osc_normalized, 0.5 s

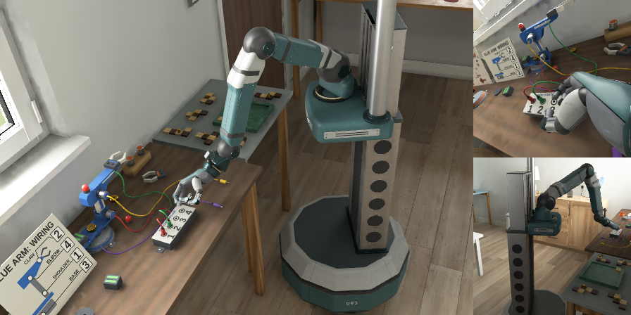R 579 380 800, 22 86 -45, 87 -38 -30, 13, tips 17 27 107, 17 67 108, 6 43 75. Base. Camera 294 1569 1896, 7 -79 -61, -100 -1 -9

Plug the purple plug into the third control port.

[-0.112, -0.081, 0.025, -0.138, 0.527, -0.157, 0.71, 0.000, 0.000, 0.000, 0.000, 0.000, 0.000, 0.000, 0.000, 0.000, 0.000, 0.000, 0.000]
